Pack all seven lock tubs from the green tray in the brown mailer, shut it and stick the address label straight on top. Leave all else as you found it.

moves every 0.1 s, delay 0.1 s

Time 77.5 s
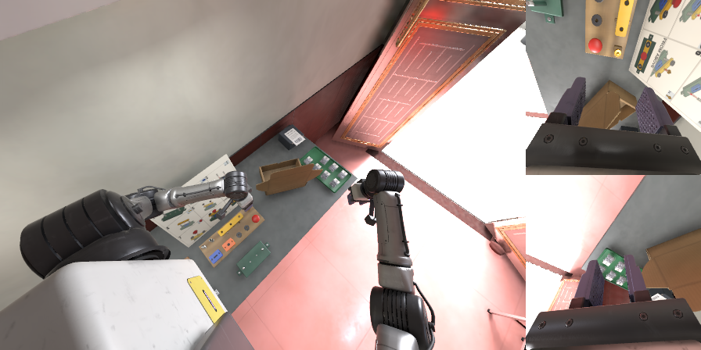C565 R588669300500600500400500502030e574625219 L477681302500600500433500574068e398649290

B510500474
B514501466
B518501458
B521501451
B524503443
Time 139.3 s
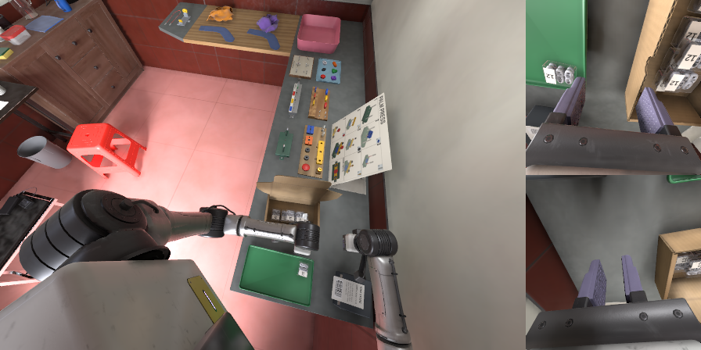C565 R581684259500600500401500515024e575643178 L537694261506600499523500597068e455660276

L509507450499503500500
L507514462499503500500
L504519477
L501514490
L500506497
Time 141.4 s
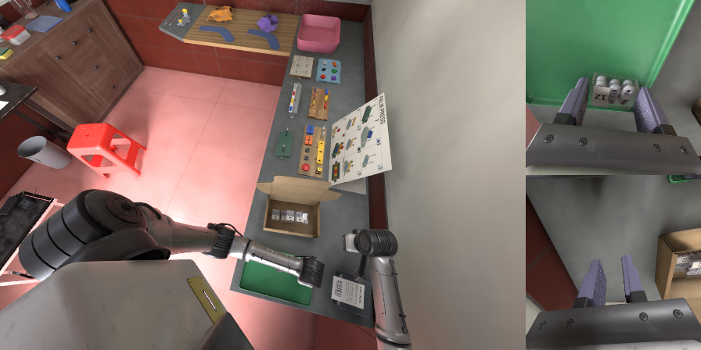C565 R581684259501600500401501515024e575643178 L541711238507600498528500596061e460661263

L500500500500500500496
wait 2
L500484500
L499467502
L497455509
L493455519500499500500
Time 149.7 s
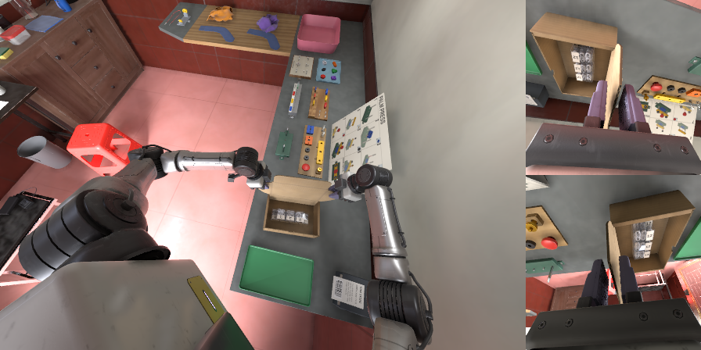C565 R568669307467594505485499401018e573622224 L501669317534594495514500599019e404631321

R500500500500500500496 L500500500500500500496
hold
R500500500500500500497 L500500500500500500497
hold
R500500500500500500497 L500500500500500500497
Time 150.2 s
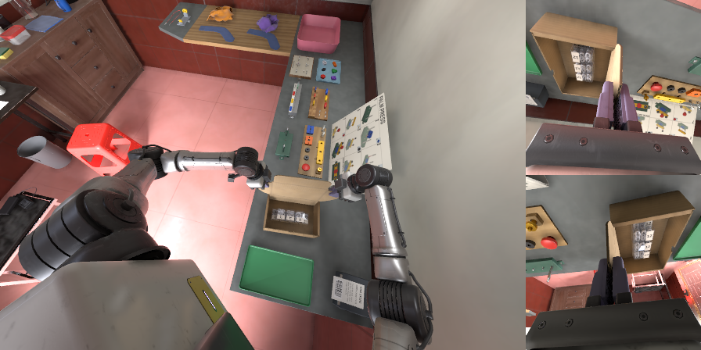C565 R568669307467594504486500401004e573622224 L501669317534594495514500599006e404631321

hold
R500500500500502500500 L500500500500498500500
R500500499500506500505 L500500499500494500500
R500500497501511500500 L500500497500489500500
R499500496501516500500 L500500496500485500505
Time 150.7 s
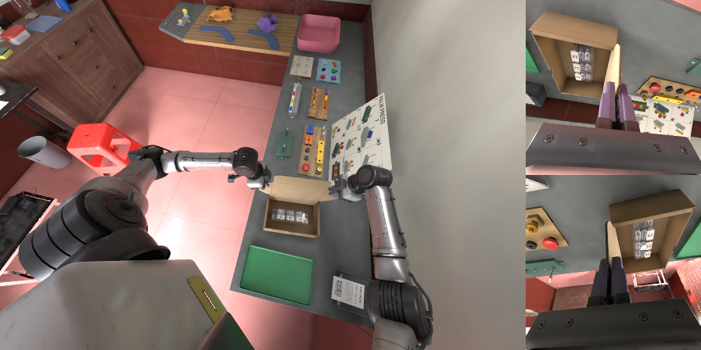C565 R568669307467594506482499402002e573623223 L501669317534594496511500599002e404632320

R499500495500518500500 L500500495500482500500
R498500495500519500500 L500500494500481500500
R498500494501519500500 L501500494501481499500
R498500494501520500500 L501500494501481499500
R497500494502520500500 L502500494501481499500
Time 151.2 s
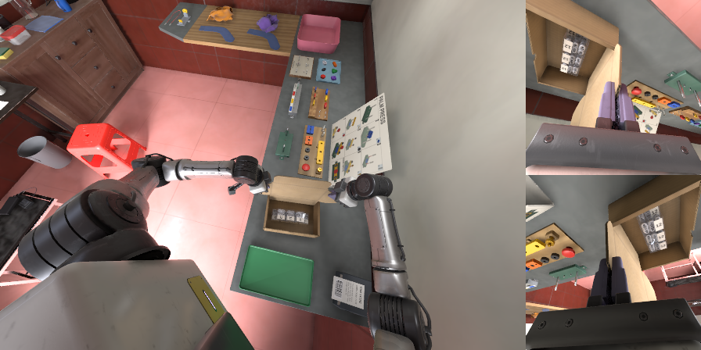C565 R568669304471594517453501412003e574629215 L501669314533594508480499598003e405637315

R497500495502519500500 L502500494502481499500
R496501495502519500500 L502501493502480499500
R496501495502519501500e498510484 L502501493502481499500
R496501494503519501500 L503501493502481499500
R496501494503519501500 L503501494502481498500
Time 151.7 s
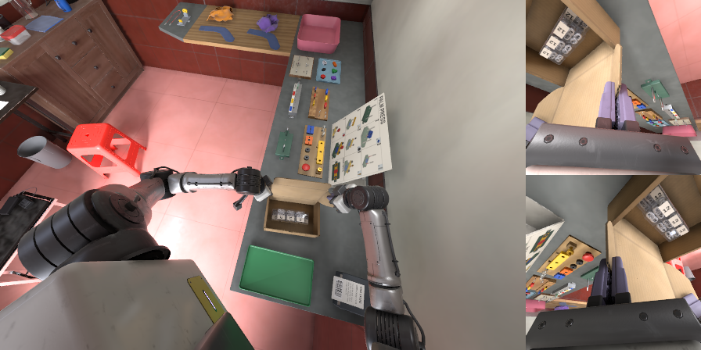C565 R566669301478593529425503434003e573635207 L502669311530593522447496585003e409645306

R495501495503519501500 L503501493502481498500
R495501496503519501500 L503501494502481498500
R495501496503519501500 L504501494502481498500
R495501496503519501500 L504501494502481498500
R495501495504519502500 L504502494503481498500
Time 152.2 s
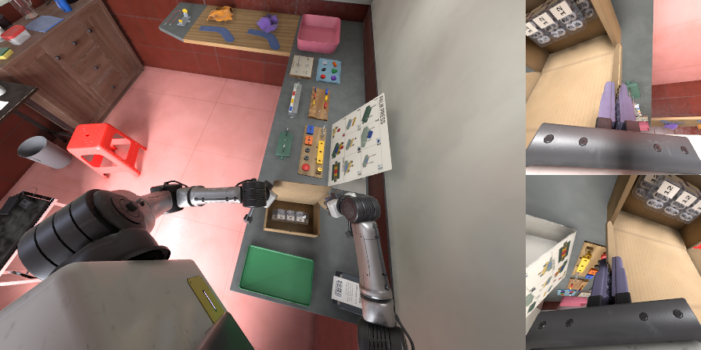C565 R564670299489591540407505464003e570642200 L503670308522591535421495561003e416653296

R495502495505518502500 L504502494504482497500
R494502494506518502500 L504503492505482497500
R494503494508517502500 L504503491506483496500
R494504492510516502500 L504504490507484495500
R494505490512514502500 L503506489509486495500
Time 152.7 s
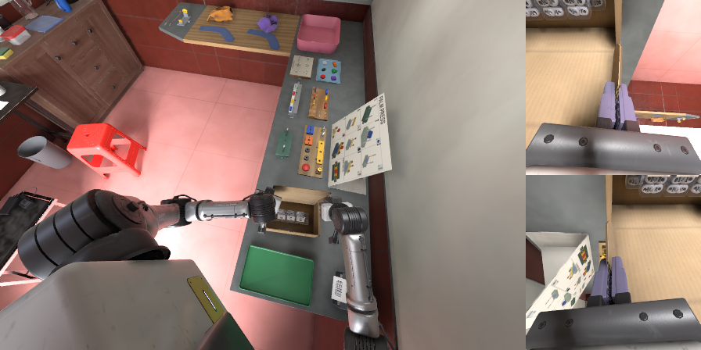C565 R561671296502587550400504497003e562649193 L505671304513586549405496531003e423659285

R494507489514512501500 L502508487512488495500
R495509487517509500500 L501510486515491495500e497506474
R496511486519505500500 L500512485517495495500e493505471
R496513485519502498500 L499514484517498496500
R497514487519500497500 L498515486518500497500
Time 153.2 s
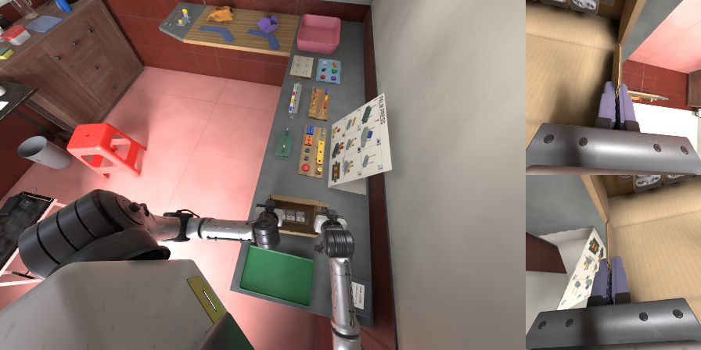C565 R559675290512570570402499517003e552657177 L506674298509570571401501512003e423662273

R497514488519500497500 L498516488518500498500
R498514489517500497500 L499515489517501498500
R498513491515500498500 L499514490515501498500
R498511494513499498500 L499513493512501498500
R499509496509499498500 L500510495509500498500
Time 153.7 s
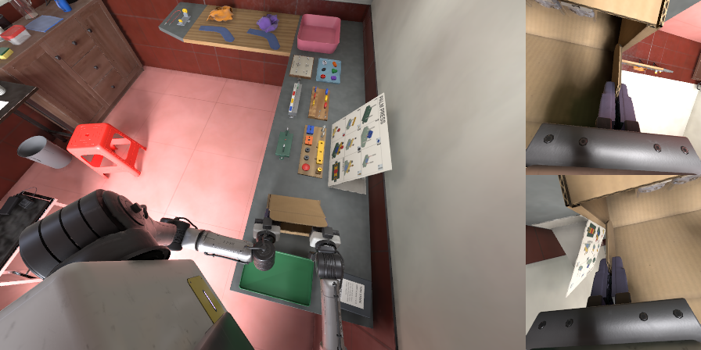C565 R558682284515543589402498518003e543660161 L505681291512543589401502512003e420662268

R499506497505500499500 L500507497506500499500
R499503499502500500500
hold
hold
L500500500500500500500
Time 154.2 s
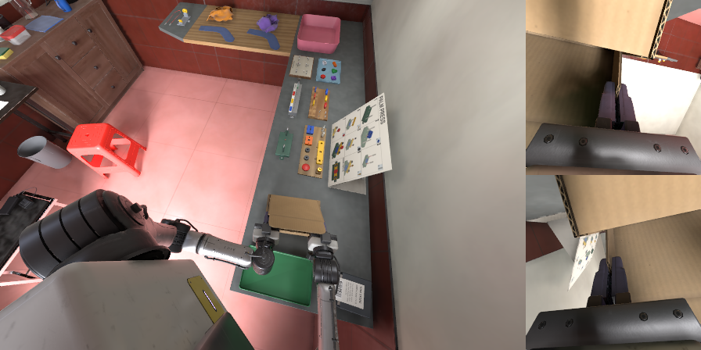C565 R557684282515534593401497517003e540660158 L505684290512534593401503512003e420662267

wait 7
L500500500500500500513
hold
hold
hold
hold
hold
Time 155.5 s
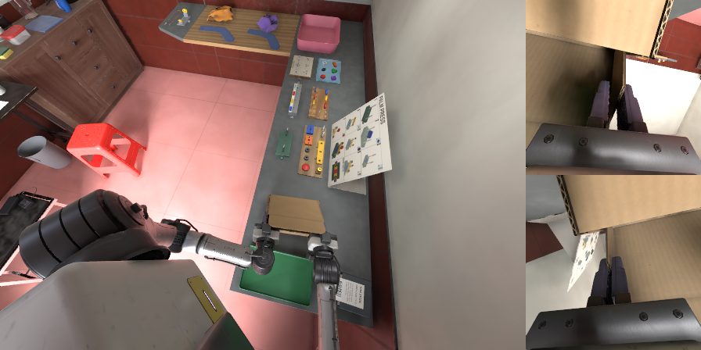C565 R557684282515534593401498517003e540660158 L505684290512534593401503512016e420662267

hold
L498497490
L496492475
L488489472496504501500e481497476
L475487484492510501500e460491489
L465488498490515502500e448484512
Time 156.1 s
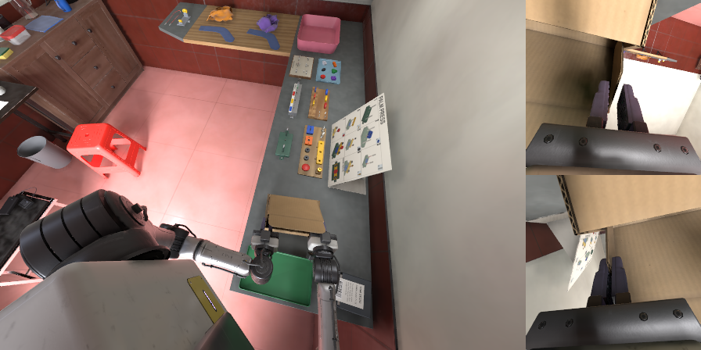C565 R557684282515534593401498517003e540660159 L503681282514536592401503514016e417662261

L465489506490516502540e448479529
R500500501500500500500 L473491510489516502540e456477535
L482493513489516501540e464477539
L492493517489516501540e475477543
L500494520488516502540
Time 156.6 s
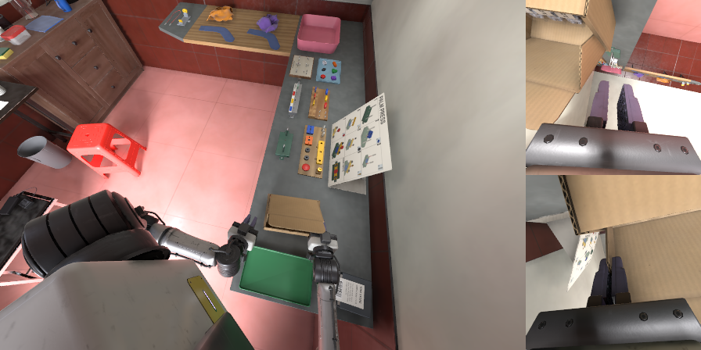C565 R557684282515534593401498517003e541660159 L488676284537553576409505540016e393651274

L506495522488517502540
L510495524489516502540
L512495524489516502540
L513496523488516502540
L513497523488517501536
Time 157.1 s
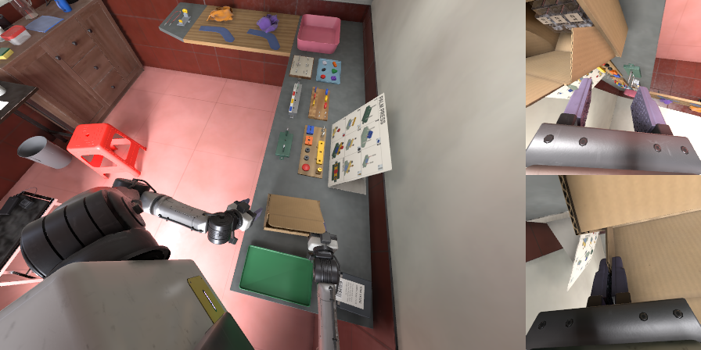C565 R557684282515535593401498517003e540660159 L491673296553568550424513564059e388639298

L514497522488517501500
L516498519488516502500
L517500517488516502500
L519502515488516502500
L519503514488516502500
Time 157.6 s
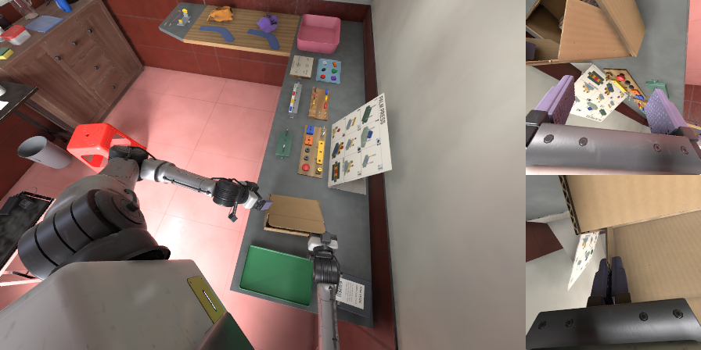C565 R557684282515535593401498517003e540660159 L499672307562577517445527579094e392625319

L521504511488516502500
L522505509488517502500
L524507507488517502500
L526508506488516502500
L527508504488516502500
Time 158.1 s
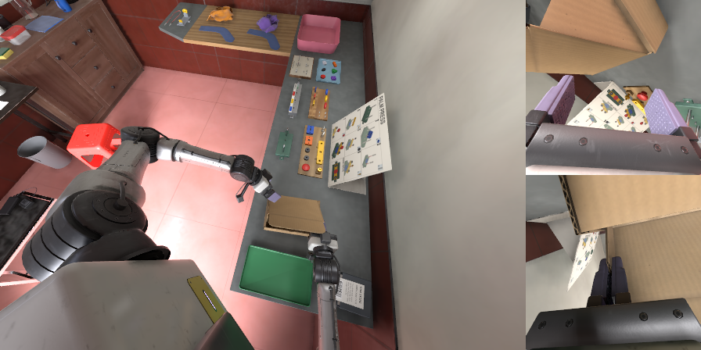C565 R557684282515535593401498517003e540660159 L510675313559579482469542585094e404618331

L527508503488516502500
L527509503488516502500
L528509503488517502500
L527509503489517501500
L527509503489516501500
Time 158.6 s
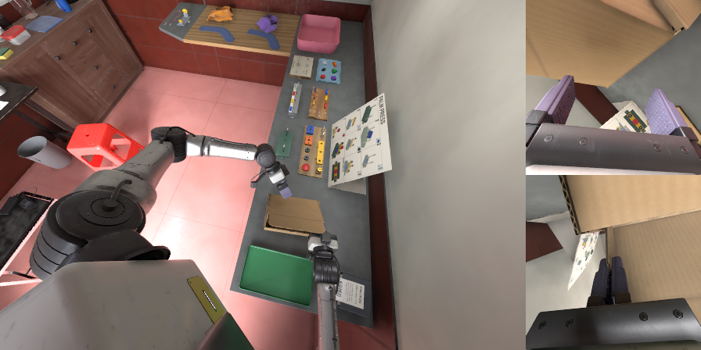C565 R557684282515535593401498517003e540660159 L525679315546574450491560580094e425624334

L525512499489515501500
L524514491491513501500
L518518483494509501500
L511519477497504501500
L504516478
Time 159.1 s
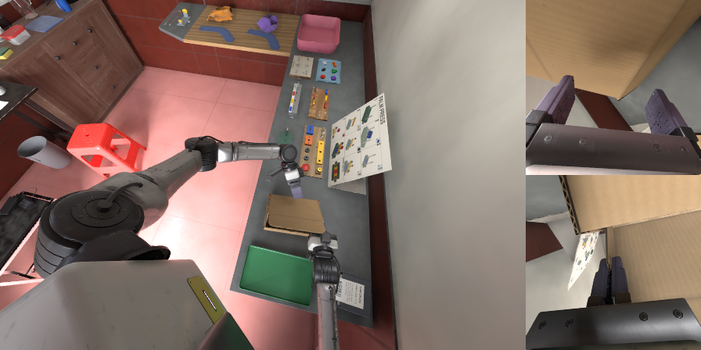C565 R557684282515535593401498517003e540660159 L537686312529563428509573568094e448631328

L501510485
L500505493501500500500
hold
L499500499
hold
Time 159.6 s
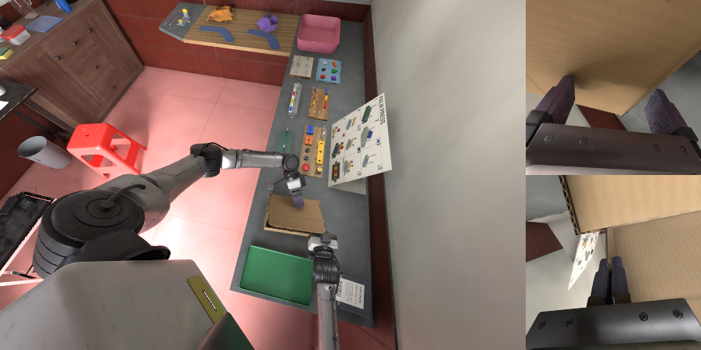C565 R557684282515534593401498517003e540660159 L539691305528563428509573567094e450634325

R500500500500500500513
hold
hold
hold
hold
hold
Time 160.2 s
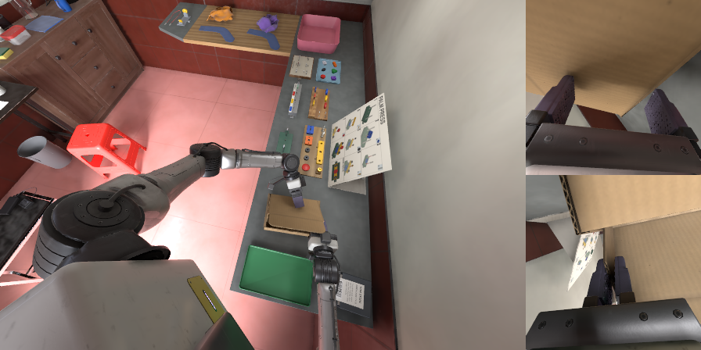C565 R557684282515535593401498517013e540660159 L538691305528563428509573567094e450634325

hold
R498497491
R496491477500500500495
R490484465
R482477462
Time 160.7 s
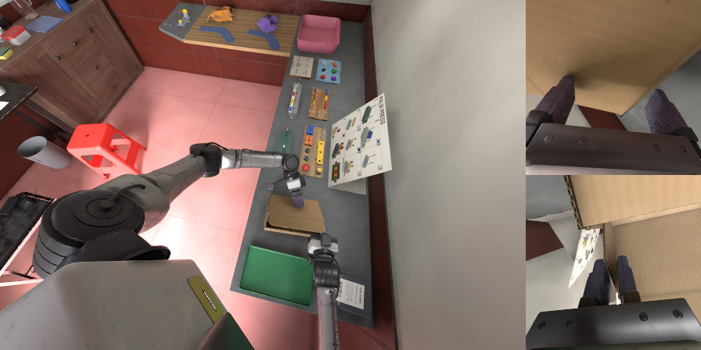C565 R557683278515534593401498517016e540660154 L538690306528563428509573567094e450634325

R472472468
R466468476498500500497
R467470487493500501500
R472476497487499502497
R479482505483499502500
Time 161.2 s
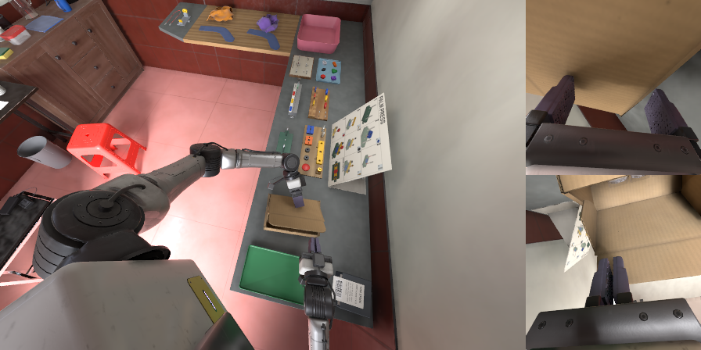C565 R543669263515539591401498517005e530658140 L538690305528563427509574567094e450634326

R484487508481499502500
R486489509481499502500
R488490508481498502500
R488491508481498502500
R488491508481499502500
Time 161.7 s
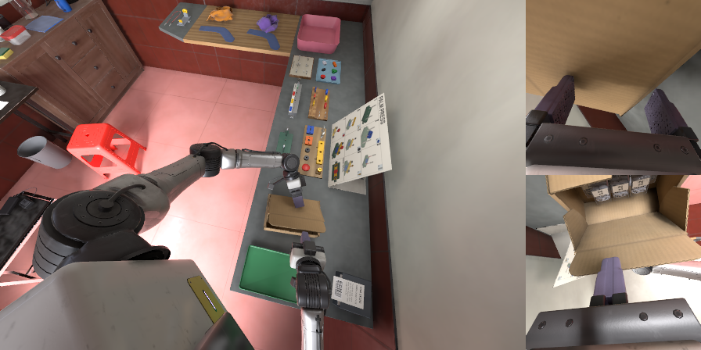C565 R534661267511567574401500515000e530662157 L538690305528563428509574567094e450634325

R490495510484499502500
R494501512488499501500
R497504509493500501500
hold
R500501500500500500500
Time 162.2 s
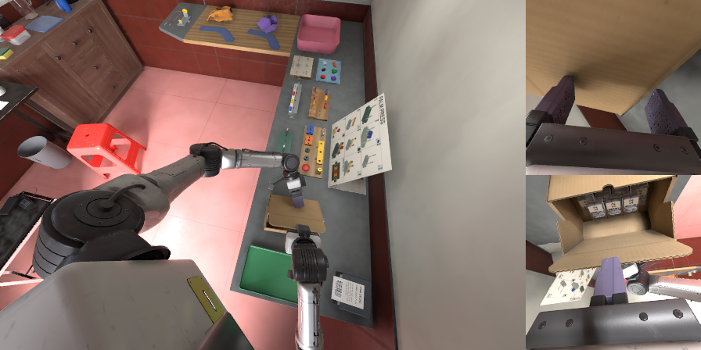C565 R530660272508583555401501513000e530663176 L538691306528563428509573567094e450634325

hold
hold
R500502501 L500501500500501500500
R500504503500501500500 L501501500
R499508501501501500500 L501501500500501500500
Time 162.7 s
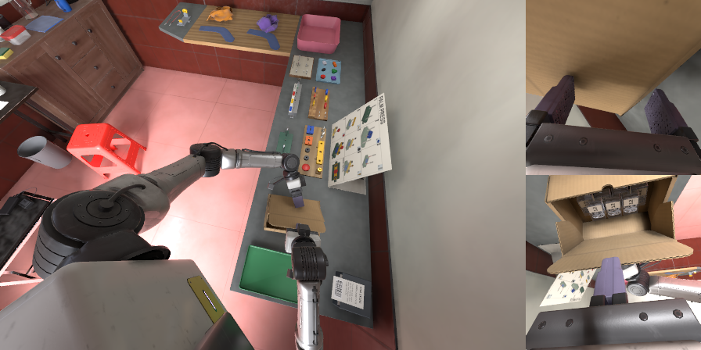C565 R530660272508583555401501513000e530663176 L538691306528563427509574567094e450634325

R498511496503501500500
R499514492506501500500
R499514492508500499500
R499513493509500499500
R500512496510500499500
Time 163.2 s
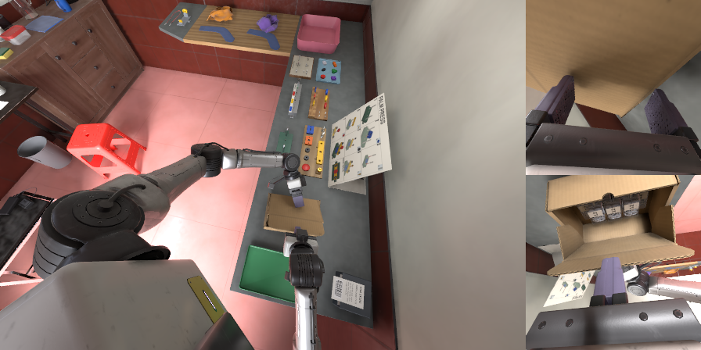C565 R529665270509579561401500515000e528663168 L539691306527563427510573567094e451634325

R500513497510500499500
R500515498509500498500
R499516499510500498500
R500518501510500499500
R500518504508500499500
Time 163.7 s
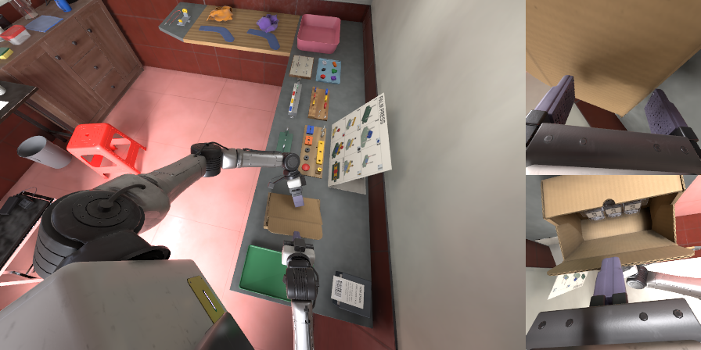C565 R529670267511568572401500515000e526662155 L539691306527564428510573568094e450633326

R501518508
R501518511500500500500
R502520512496500501500
R502519512493500501500
R502517512491500501500
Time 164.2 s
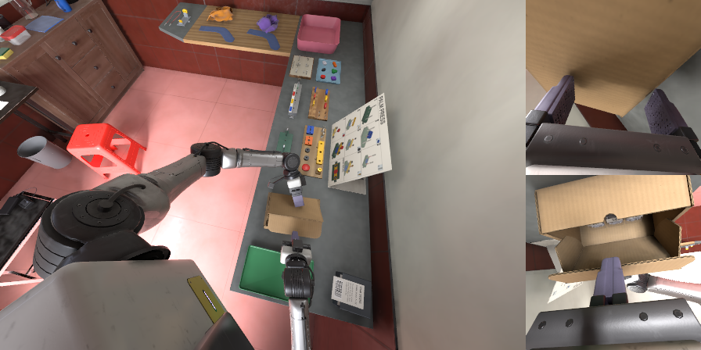C565 R529678269512563577401500515000e525662153 L539691307527564428510572568094e450633326

R501514512492500501500 L500500496499500500500
R501511509494500501500
R501509507495500501500 L500501496501500500500
R501510506495500501500 L500502496502500500500
R501511506495500501500 L500502496503500500500
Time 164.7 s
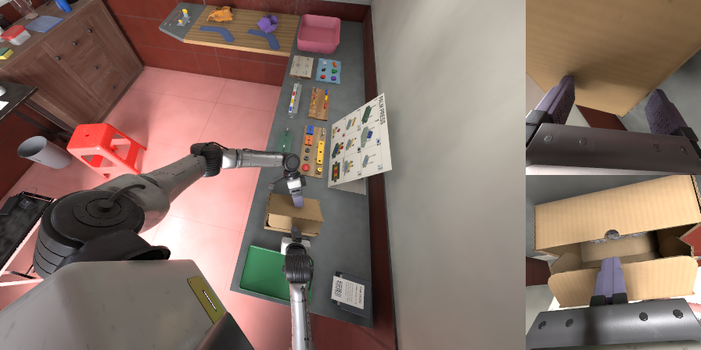C565 R530686274510573567401500515000e526663162 L538691306527565429510572569094e450633326

R500511505495500501500 L500502496504500499500
R500508503496500501500 L500502496
hold
L500502497500500500500
hold
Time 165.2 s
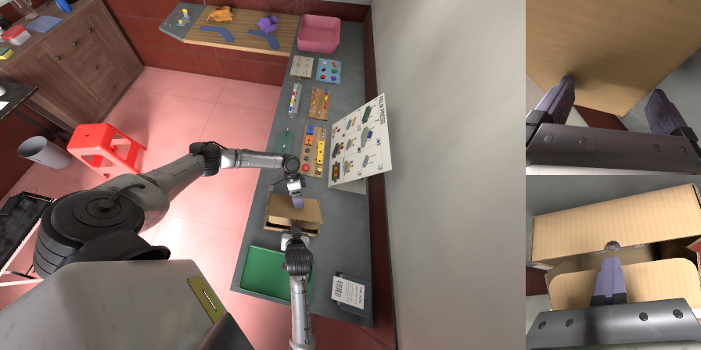C565 R530690276509578562401500515000e526663166 L538691305528568432511568573094e449633326

hold
R500503501 L500502498502500500500
R500509502499500500500 L500504500505500499500e498496504
R500512502498500500500 L500505500508500499500
R500512500 L499506499509499499500
R499508498 L499506498508500498500
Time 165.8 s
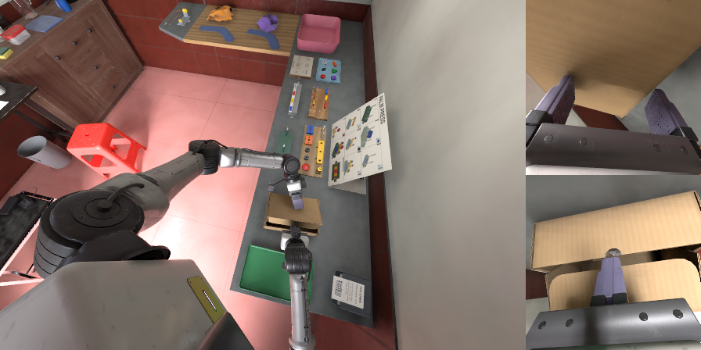C565 R530693276509579561401500515000e526663167 L539692306528572437512563577094e449632327

R499504496 L499507497508500498500
R500500496 L499507497508500499500
R500499497 L499507498507500499500
R499498494 L499508498507500499500
R498496490501500500540 L499509498506500500500
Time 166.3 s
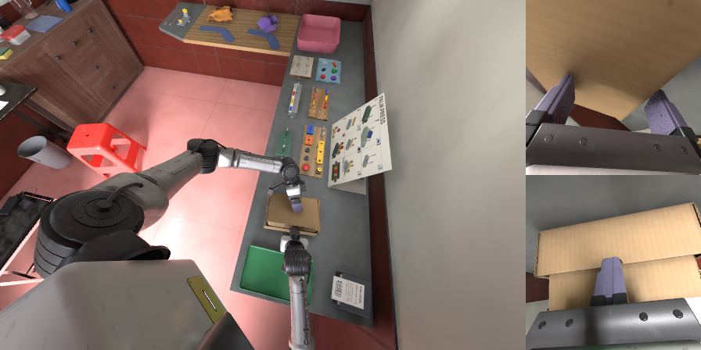C565 R530695274509579560401500515000e526663164 L538695304530579447513552584094e447631328

R498493486500500500540 L499509498505500500500
R497489483500500500540 L499510498505500499500
R497483483500500500540 L499511499504500499500
R497477483500500500540e505498486 L499510499
R498473484500500500539e506498488 L499508499
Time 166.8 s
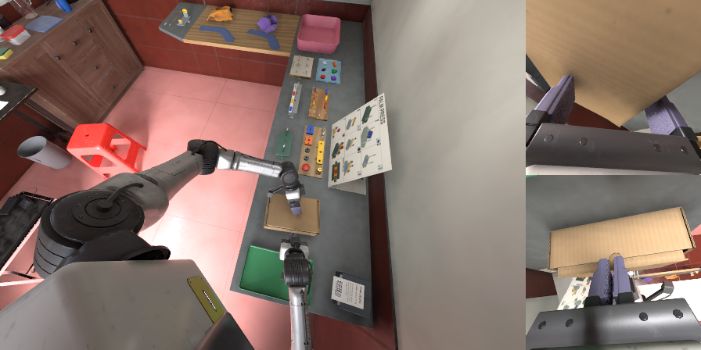C565 R528690267509579561401500515011e526663158 L538698304531583454513544589094e447632327

R498473484e503498490 L499507499
R498477486 L499506499
R498482489
R499489494
R499496498
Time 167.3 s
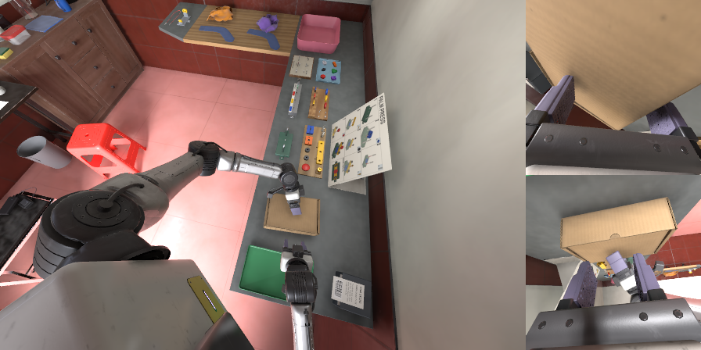C565 R528677260509579561401500515050e527662152 L538700304531583454513544589094e447633327

hold
hold
R499500499 L499499500
R498501495 L499486502
R496503489 L501471503501499500495
R495505485 L504458501500497500500
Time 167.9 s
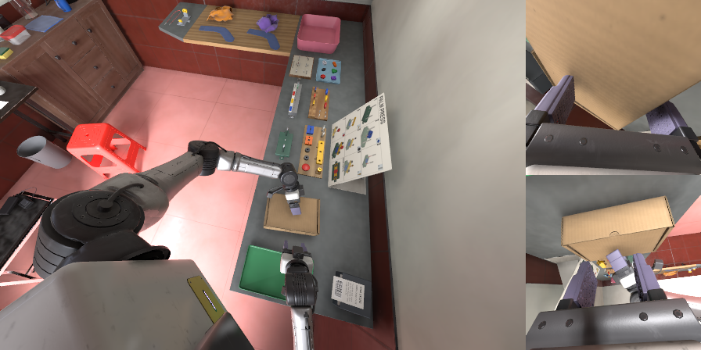C565 R527676258509579561401500515050e527662152 L538699304531583454513544589094e447632327

R494505482 L505456493497495500500
R492505480 L508468479495490500500
R491506478 L511486465493485501495e502505495
R492506477 L513496456491483501500e504512489
R493506477 L513499456491483500495
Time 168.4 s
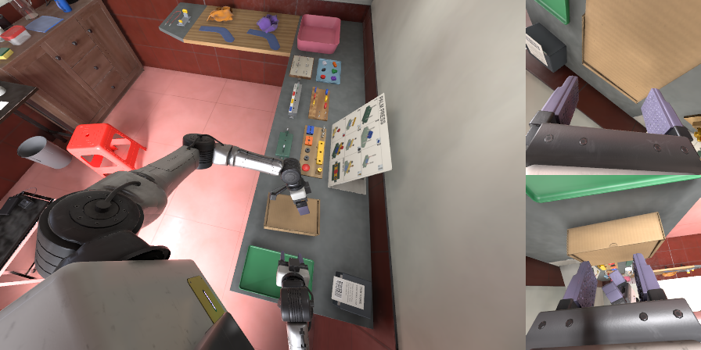C565 R524679250509579561401500515050e525659141 L541682299536582455503547588085e445629330

R492506478 L512501458492483500500
R491507478 L512501458492483500495
R492507478 L512502457491483500500
R493506478 L512503457491483500495
R492506479 L512504458492483501500
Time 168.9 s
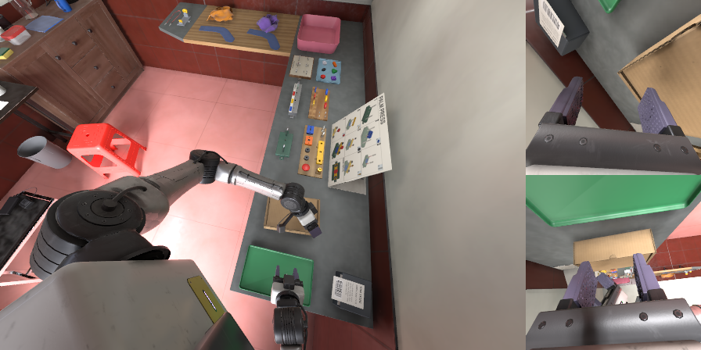C565 R519683237509579561401500515050e522654128 L548682274551574456474561575074e447640320

R492506479 L512505458492483501495
R492506478 L513506459492482500500
R492506478 L512508459492482500495
R492506478 L512508458492483501500
R492506478 L511509458492483501495
